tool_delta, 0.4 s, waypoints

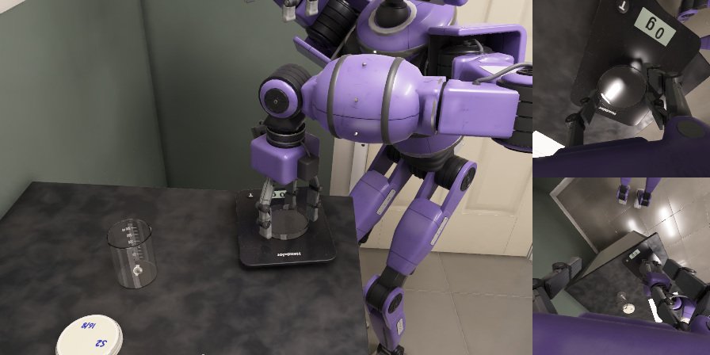R 13 249 898, 0 100 0, 65 0 -76, 128. L 31 559 682, 0 100 0, 70 0 71, 82. Camera 1568, 0 57 82, 100 0 0

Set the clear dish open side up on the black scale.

R500500500500500500501 L500500511500500500496
